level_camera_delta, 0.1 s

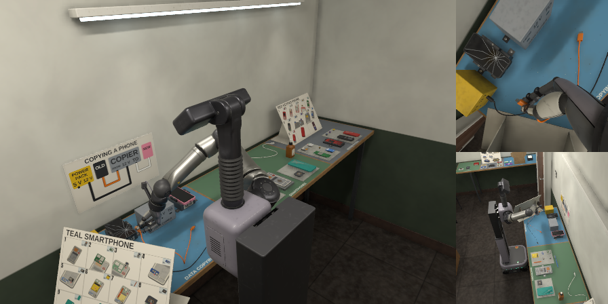R -383 766 923, -78 49 -39, 33 85 41, 2, tips 12 32 105, 20 45 106, 6 48 105, -8 36 47. Base. Camera 917, -2 44 90, 100 5 0

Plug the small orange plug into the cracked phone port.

R490535504478516523498t504517494i497489496m499494497r500500500 B500500500
